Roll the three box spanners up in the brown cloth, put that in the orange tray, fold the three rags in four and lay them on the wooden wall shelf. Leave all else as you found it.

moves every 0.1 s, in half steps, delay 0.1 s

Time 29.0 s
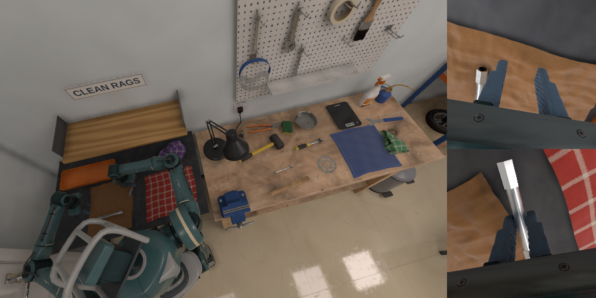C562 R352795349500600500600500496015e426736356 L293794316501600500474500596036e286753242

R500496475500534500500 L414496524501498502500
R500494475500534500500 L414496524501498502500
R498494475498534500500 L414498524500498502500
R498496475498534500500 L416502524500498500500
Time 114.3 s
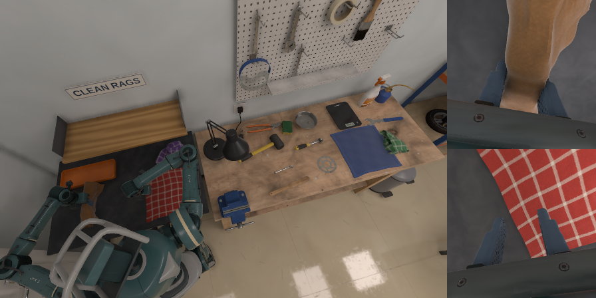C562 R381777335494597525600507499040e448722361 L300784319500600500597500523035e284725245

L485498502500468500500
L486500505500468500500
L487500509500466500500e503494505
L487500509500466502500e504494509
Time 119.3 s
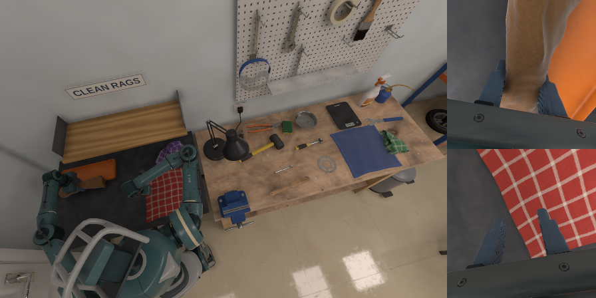C562 R381777335494597525600507499040e448722361 L277794349508599510476492597034e302735274

L497498514
L497498512504500501500
L497498512506500501500
L495498511506500501500
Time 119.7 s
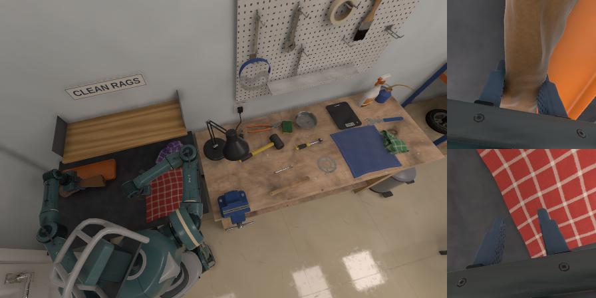C562 R381777335494597525600507499040e448722361 L277794352507599513475489596034e304735276

L497498512506500501500
L499498514
L497498512504498501500
L497500512506498501500
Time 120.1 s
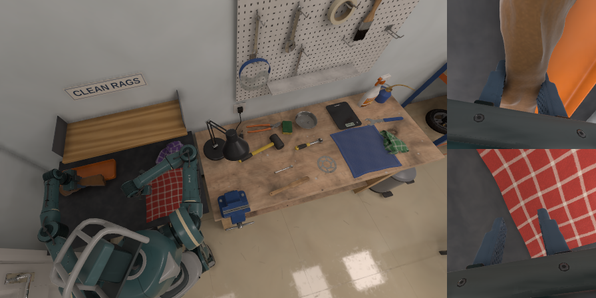C562 R381777335494597525600507499040e448722361 L276794355506598517475485596034e305735278

L495500511506500501500
L497500514506500501500
L496500516506498501500
L496500516508498502500
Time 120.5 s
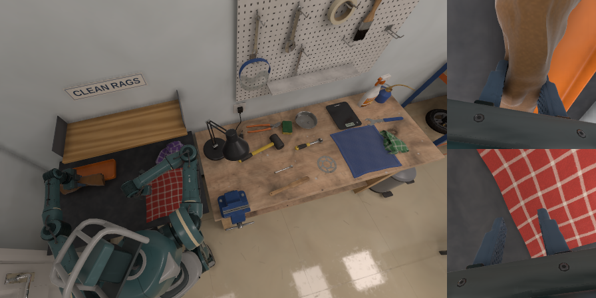C562 R381777335494597525600507499040e448722361 L275794357505598521475481595034e307736279

L500500498500500500500
hold
hold
hold
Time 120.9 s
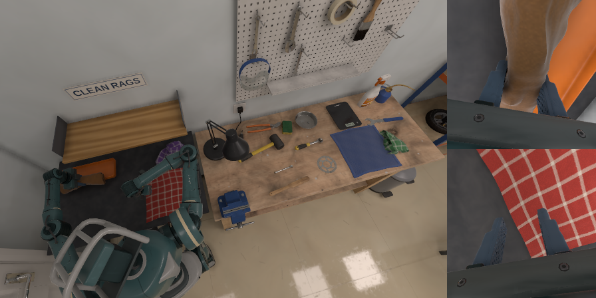C562 R381777335494597525600507499040e448722361 L275794358505597522475480595034e306736279

L500498500
hold
hold
L500498502502500500500
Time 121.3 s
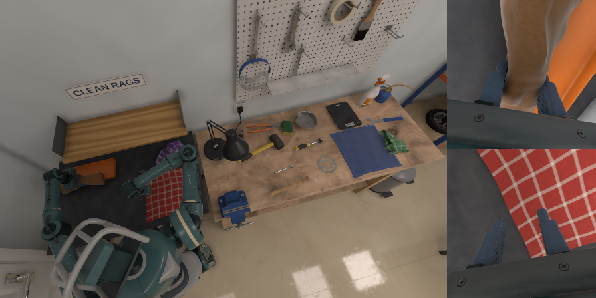C562 R381777335494597525600507499040e448722361 L275794358505597522475480595034e306736279

L500496502504500501500
L499494504508498502500
L500492506512498503500
L498494510514498503500
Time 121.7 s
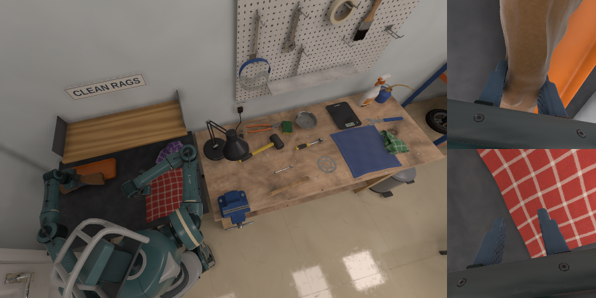C562 R381777335494597525600507499040e448722361 L275794358504597526474476594034e303736276

L497498514514500503500
L496502516514500503500
L496502516514498503500
L501500496496500499500
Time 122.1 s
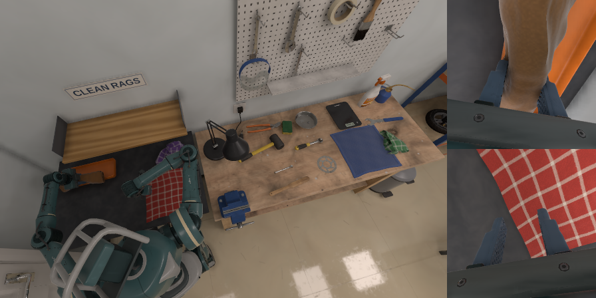C562 R381777335494597525600507499040e448722361 L275793361501593537474465590034e298736270

hold
hold
hold
hold
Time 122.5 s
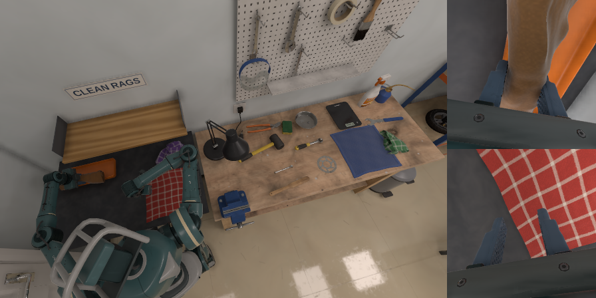C562 R381777335494597525600507499040e448722361 L275793360502595533475469592034e299736272

hold
L500498500
L500496502502500500500
L499496504
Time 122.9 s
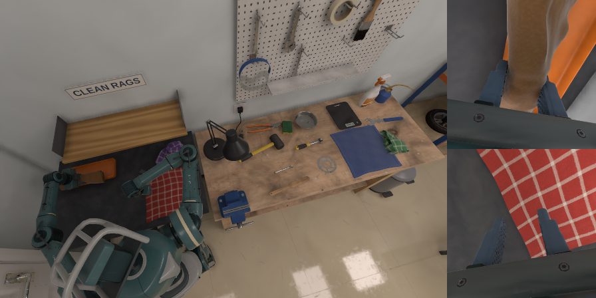C562 R381777335494597525600507499040e448722361 L275793360502595533475469592034e299736272

L498494508504498501500
L497494512508498502500
L497496512508500502500
L497498512506500501500
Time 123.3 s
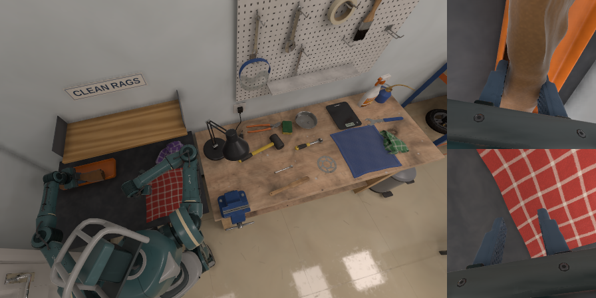C562 R381777335494597525600507499040e448722361 L274792362501593536474465590034e299736271

L499500512506500501500
L497500514508498502500
L495500511508498502500
L495500511506500501500
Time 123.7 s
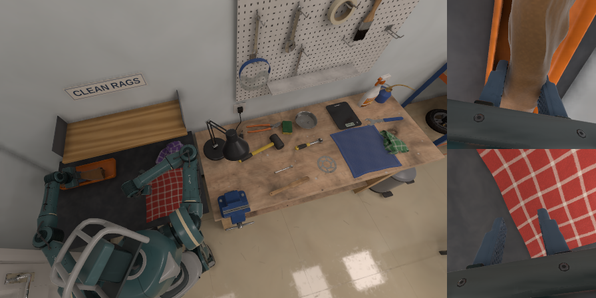C562 R381777335494597525600507499040e448722361 L274793365500591541474461588034e300737272

L498504510503500503500
L500506508503500503500
L500506508503500503500
L498506508504500501500
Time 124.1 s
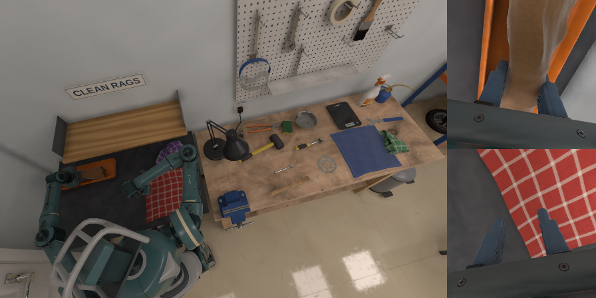C562 R381777335494597525600507499040e448722361 L273794367498590544475457587034e300738272

L498506508504500501500
L498506508504500501500
L498506508503500503500
L498504508503498503500
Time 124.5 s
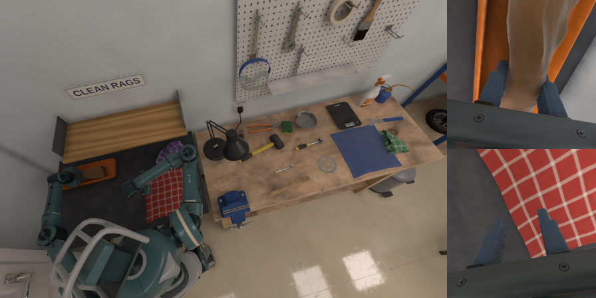C562 R381777335494597525600507499040e448722361 L273796369497589546475455586034e301739273

L499502506
L499502504502500500500
hold
hold
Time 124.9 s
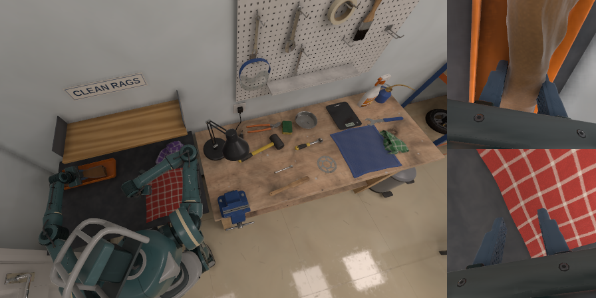C562 R381777335494597525600507499040e448722361 L272797370496588547475453585034e302740274

hold
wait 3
L500500500502500500500
L499502504
L499504506503500503500
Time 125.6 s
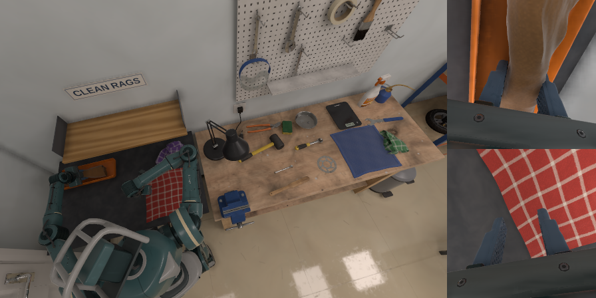C562 R381777335494597525600507499040e448722361 L273797370496588548475453585034e302740274

L500504508505500505500
L498504510505500503500
L497504512506500501500
L497502512507500504500
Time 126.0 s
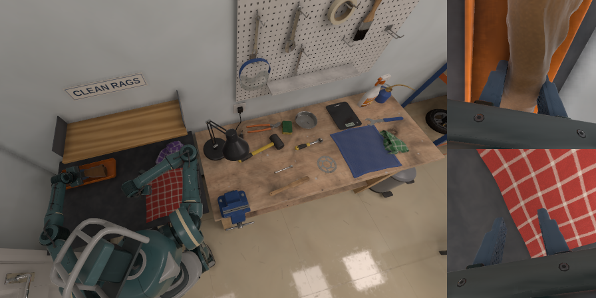C562 R381777335494597525600507499040e448722361 L272798372494586551476450583034e302742274

L497500512507498504500
L495500511507498504500
L497500514507500504500
L497500512507500504500
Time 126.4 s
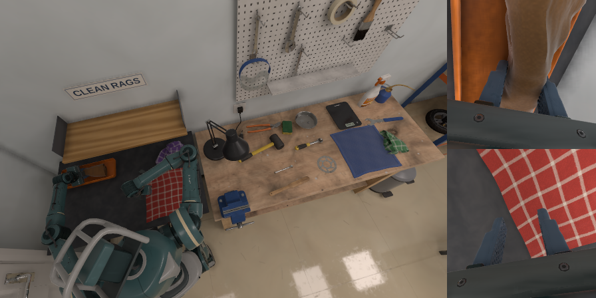C562 R381777335494597525600507499040e448722361 L271798374492583555477445580034e303743274

L497502512508500502500
L497504512508500502500
L498506510
L499510506503500503500
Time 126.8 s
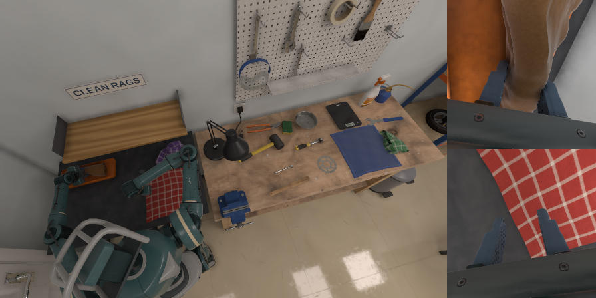C562 R381777335494597525600507499040e448722361 L271799377490580559478440577034e304744275

L500498500500500500500
L500496498500500500500
hold
hold
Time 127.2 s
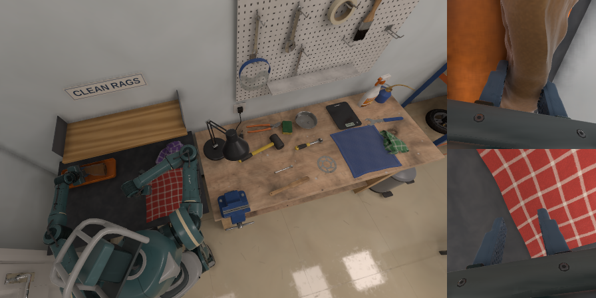C562 R381777335494597525600507499040e448722361 L271799377490579560478439576034e303744275

hold
hold
L500500502502500500508
L500502502502500500510
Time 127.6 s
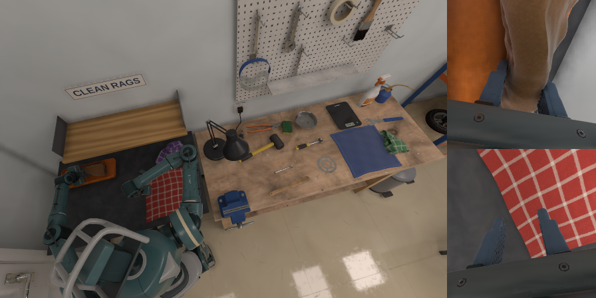C562 R381777335494597525600507499040e448722361 L271799377490579560478439576034e303744274

L500502500500500500503
hold
L500500500500500500503
hold
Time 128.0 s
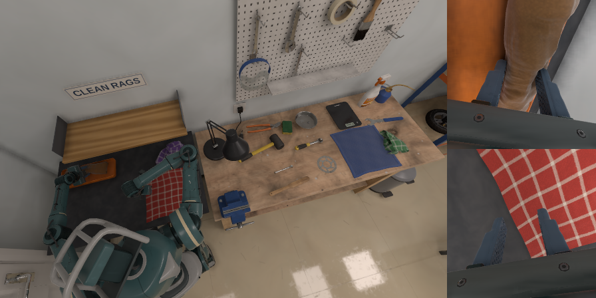C562 R381777335494597525600507499040e448722361 L271799377490579561478439576038e303745274

hold
L500500500500500500508
hold
hold
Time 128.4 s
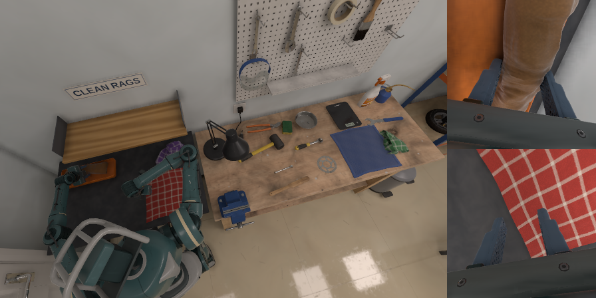C562 R381777335494597525600507499040e448722361 L271799377490579561478439576052e303745274

L501494496
L502486490
L503474480
L504466474
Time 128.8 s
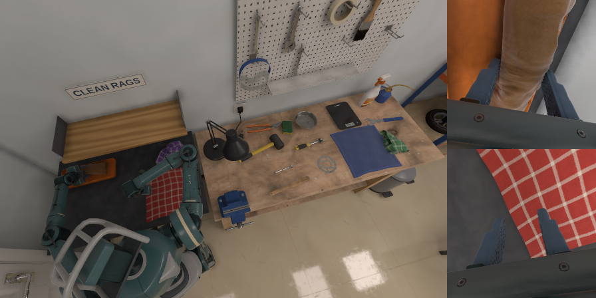C562 R381777335494597525600507499040e448722361 L271798376490579561478439576052e301744272

L506462468
L508462467498500500500
L513466464496502501500
L518472461493506502500
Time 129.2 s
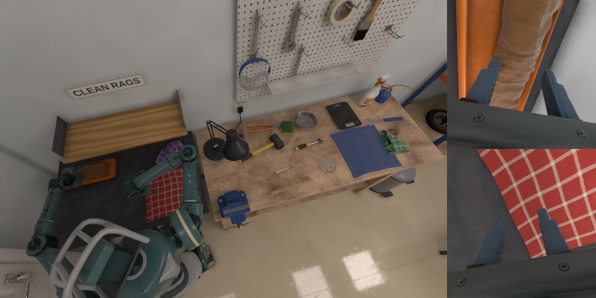C562 R381777335494597525600507499040e448722361 L272790370490579560478439576052e293739263

L523480456491508504500e478472466
L526482455488510505500
L528484455488510505500
L528486455488510505500
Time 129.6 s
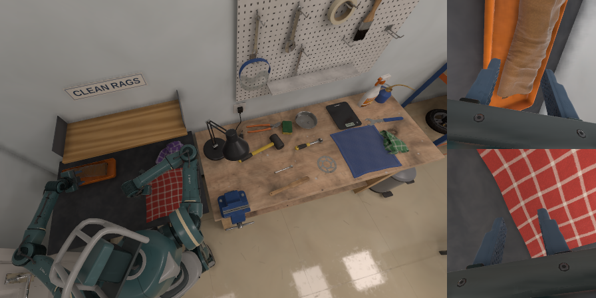C562 R381776335494597525600507499040e448722361 L277784360490582556485443581052e288733255

L528486455488510505500
L527484457488510505500
L527484457488510505500
L528482455488510505500
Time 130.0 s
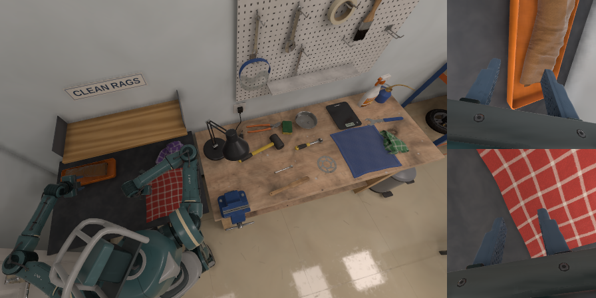C562 R381777335494597525600507499040e448722361 L283781350490586550494450586052e285730248

L525484457488508505500e494478476
L524486461491508504500e495478478
L518490469491506502500
L511494482494504500500
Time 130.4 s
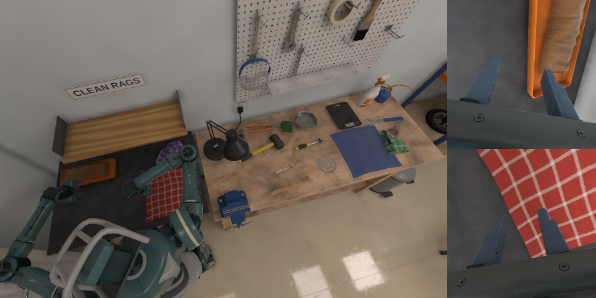C562 R381777335494597525600507499040e448722361 L289777341489589543502456590052e284726242

L506498493498502501500
hold
L500500500
hold
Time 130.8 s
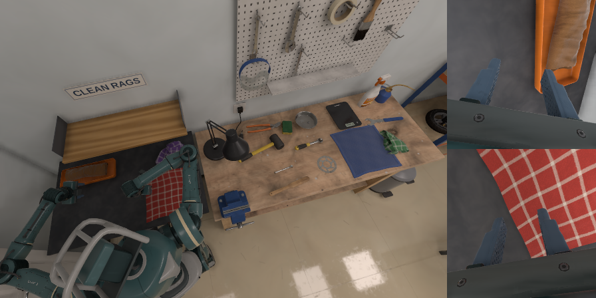C562 R381777335494597525600507499040e448722361 L290777338489590541504459591052e283725241

L500500500500502500488
L502500499500504500500
L505502497498510501500
L510504494497518503500
L514504493497526505500
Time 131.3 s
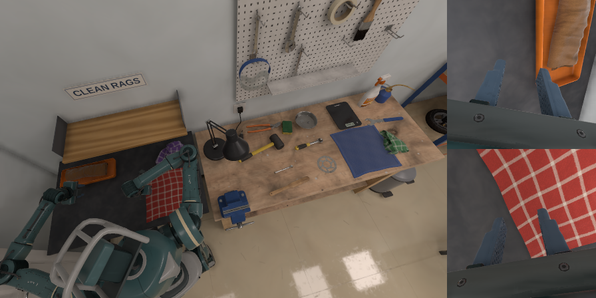C562 R381777335494597525600507499040e448722361 L291777338490591541508460591040e283725241

L518504492497530505500
L518504492495532505500
L516504492495532505500
L516504492497532505500
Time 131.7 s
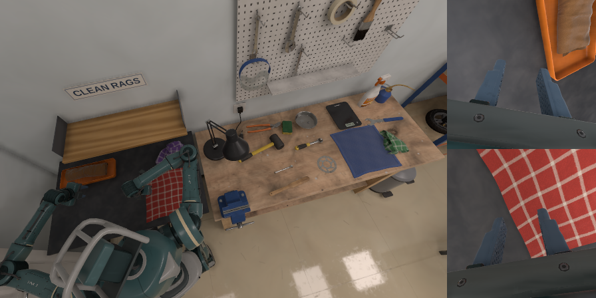C562 R381777335494597525600507499040e448722361 L294778336495592540529463588040e283726240

L519504490496532507500
L519506490494532507500
L519506490495532505500
L517506490495532505500e500498500
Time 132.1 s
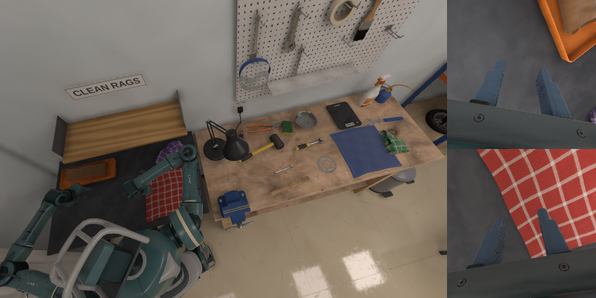C562 R381777335494597525600507499040e448722361 L298779334500593538551468579040e283726240

L515504489495532505500e500492498
L516504492496532507500
L516504492496532507500
L517504490495532505500
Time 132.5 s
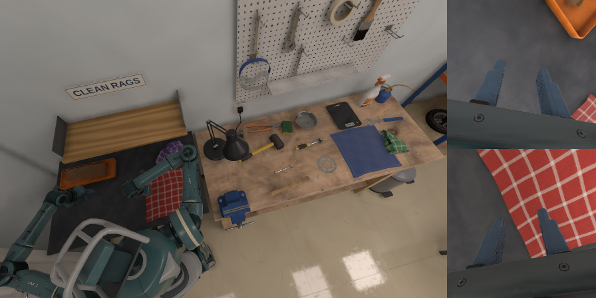C562 R381777335494597525600507499040e448723361 L302780332505594534571473565040e283726240

L517506490495532505500
L517506490497532505500
L519504490497532505500
L517504490494530507500
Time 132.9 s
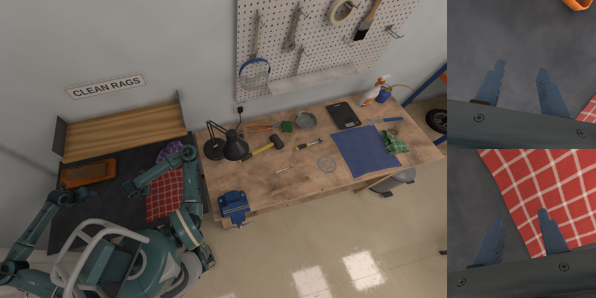C562 R381777335494597525600507499040e448722361 L306781330508595529586478546040e283726240

L517504490494530507500
L517506490497532505500
L515506489497532505500
L515504489494532507500
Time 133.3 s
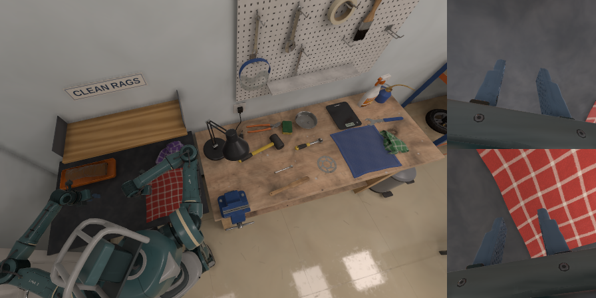C562 R381777335494597525600507499040e448722361 L309782327510597524595484525040e283727242

L516504492494532507500e503494511
L516504492495532505500e502492507
L515504489495532505500
L515504489497530505500
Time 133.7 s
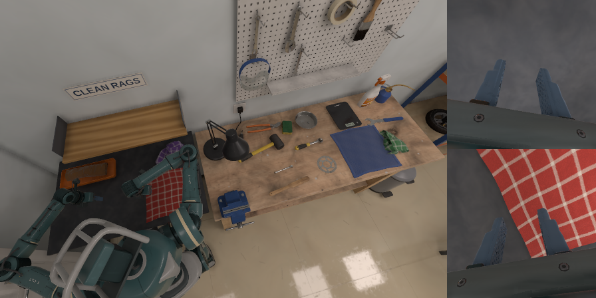C562 R381776335494597525600507499040e448722361 L313783325511598518599489501040e284726244

L515504489496530507500
L515506489494532507500
L516506492495532505500
L517504490497532505500
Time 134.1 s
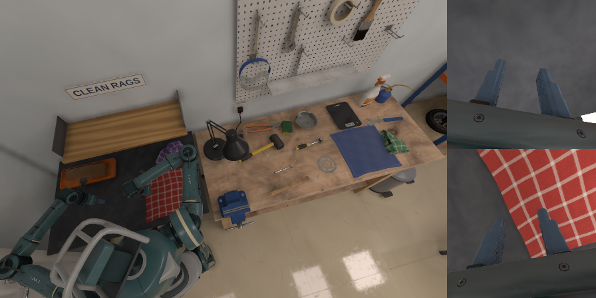C562 R381777335494597525600507499040e448722361 L316784323509599512597494478040e285726246

L515504489496532507500
L513504491494532507500
L513504491495532505500
L515504489497530505500e505492512
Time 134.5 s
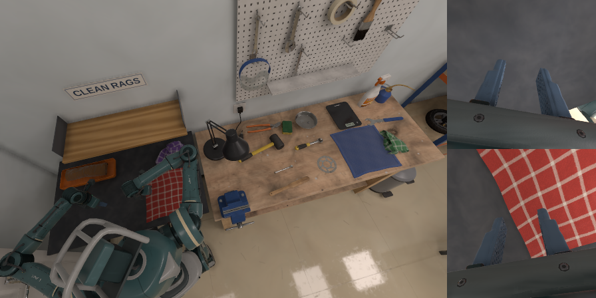C562 R381777335494597525600507499040e448722361 L319785321507600507589497455040e285726248

L515504489496530507500
L515504491494532507500
L515504491495532505500
L513504491497528505500
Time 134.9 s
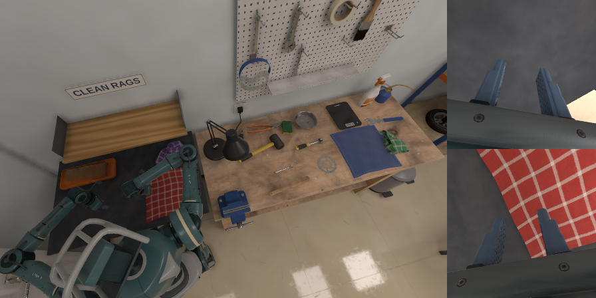C562 R381777335494597525600507499040e448722361 L323786318503600502576499435040e286725250

L508502494497520503500
L507502498498514501500
L504502499
hold
